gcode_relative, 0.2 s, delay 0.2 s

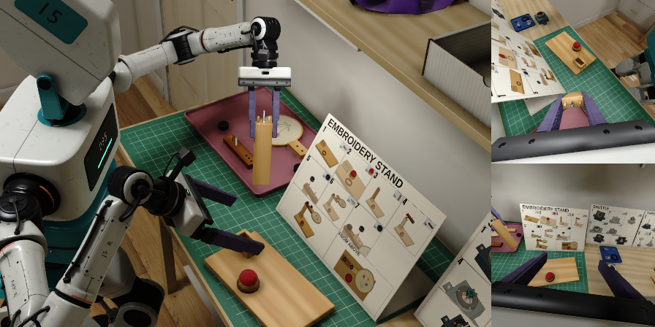R 482 -196 345, 66 38 -64, 50 -86 0, 128. L 470 256 209, 6 -53 -84, -98 -20 6, 44. Base. Camera 621 -1086 1275, -11 75 -65, 99 14 0

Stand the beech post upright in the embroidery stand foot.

T2 G91 G1 X-13.1 Y-37.9 Z-2.6 A-4.3 B-5.7 C-8.3 S33.8
